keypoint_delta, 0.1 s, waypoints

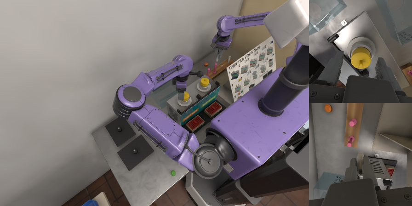R 300 754 810, 0 100 0, 83 0 -55, 13. L 54 750 548, 0 100 0, 16 0 99, 66. Base. Camera 1004, -11 83 54, 99 13 0

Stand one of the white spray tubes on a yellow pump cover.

R443463416503499492499499502 L423513468492498508472499503 B500500500
